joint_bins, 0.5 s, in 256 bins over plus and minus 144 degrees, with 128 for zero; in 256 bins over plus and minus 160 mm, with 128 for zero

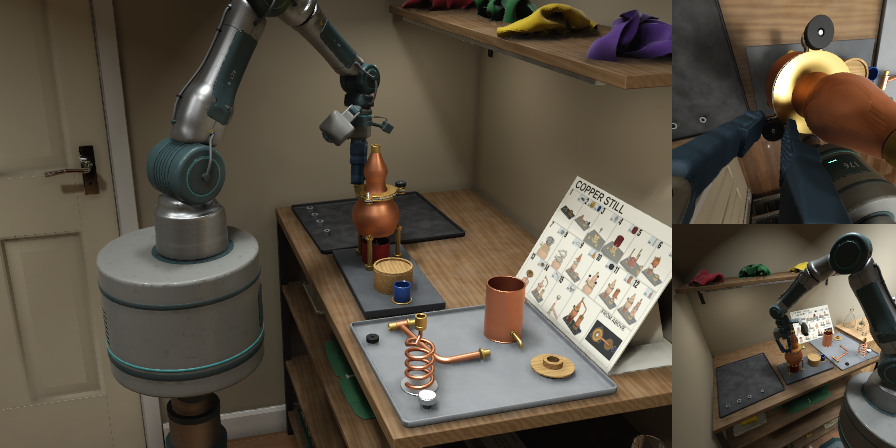R joints -30 27 106 -7 55 -121, 465 222 229, -8 -16 -98, -41 -89 17, 25. Torso joints 272. Base. Camera -52 -1566 825, 23 90 -36, 97 -26 -2

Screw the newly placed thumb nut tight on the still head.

129 128 128 132 129 143 114 128 128 128 128
